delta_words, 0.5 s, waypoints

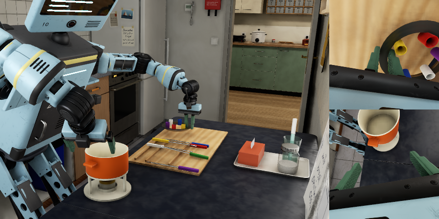R -204 384 941, 4 79 61, 100 0 -7, 110. L 141 561 1699, 2 100 0, -93 1 37, 20. Base. Camera 1369, 1 27 96, 100 -2 0

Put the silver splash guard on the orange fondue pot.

R near 1 tipaway 0 L left 42 up 75 near 93 tipaway 0 close 9 B500500500
